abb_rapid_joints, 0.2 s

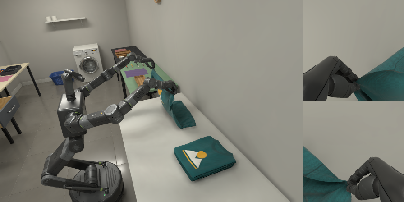R joints 116 30 -85 51 -102 50 -163, 758 -242 1209, 46 7 -88, 88 12 47, 0, tips 16 38 125, 21 50 126, 8 49 126, -11 42 119, -28 49 109. L joints 112 26 -67 43 73 -57 5, 758 242 1235, 46 -10 -88, -87 18 -47, 0, tips 15 -41 125, 22 -51 126, 4 -49 126, -12 -47 122, -28 -49 109. Torso joints 234. Base. Camera 305 -1329 1817, 22 84 -50, 95 -29 -7
T_ROB_R: MoveAbsJ [116.1,30.3,-85.0,51.0,-102.2,50.1,-162.6], vmax, fine, tool0;
T_ROB_R: g_MoveTo 0.0;
T_ROB_R: Set_thumb [15.8,37.7,125.3];
T_ROB_R: Set_index [21.5,50.2,125.6];
T_ROB_R: Set_middle [8.0,48.7,125.7];
T_ROB_R: Set_ring [-11.3,42.4,119.1];
T_ROB_R: Set_little [-28.0,48.7,109.1];
T_ROB_L: MoveAbsJ [112.4,26.2,-67.3,43.1,73.1,-56.9,4.7], vmax, fine, tool0;
T_ROB_L: g_MoveTo 0.0;
T_ROB_L: Set_thumb [15.0,-40.7,124.8];
T_ROB_L: Set_index [21.6,-51.0,125.9];
T_ROB_L: Set_middle [3.9,-49.4,126.0];
T_ROB_L: Set_ring [-12.4,-46.5,121.9];
T_ROB_L: Set_little [-27.6,-49.2,109.2];
Set_torso [234.2];
Set_base [0.0,0.0,0.0];

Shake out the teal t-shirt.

T_ROB_R: MoveAbsJ [118.6,30.1,-85.9,50.6,-100.9,51.0,-163.0], vmax, fine, tool0;
T_ROB_R: g_MoveTo 0.1;
T_ROB_R: Set_thumb [20.1,79.0,102.3];
T_ROB_R: Set_index [18.4,26.5,113.7];
T_ROB_R: Set_middle [4.7,37.3,119.3];
T_ROB_R: Set_ring [-11.3,42.3,119.1];
T_ROB_R: Set_little [-27.9,49.1,109.0];
T_ROB_L: MoveAbsJ [114.8,25.8,-67.6,42.1,73.8,-57.9,4.2], vmax, fine, tool0;
T_ROB_L: Set_thumb [20.1,-80.5,102.3];
T_ROB_L: Set_index [18.4,-26.8,113.8];
T_ROB_L: Set_middle [5.1,-37.0,119.3];
T_ROB_L: Set_little [-27.5,-49.7,109.2];
Set_torso [222.3];
